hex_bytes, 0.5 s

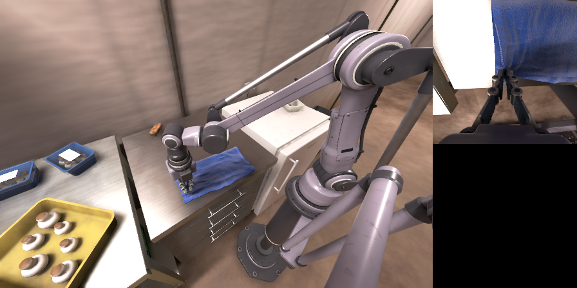R -105 465 269, 0 100 0, 87 0 49, 4. Camera 521, 0 69 73, 100 0 0

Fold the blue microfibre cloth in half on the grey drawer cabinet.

78E8078F07FD8137CAFFF
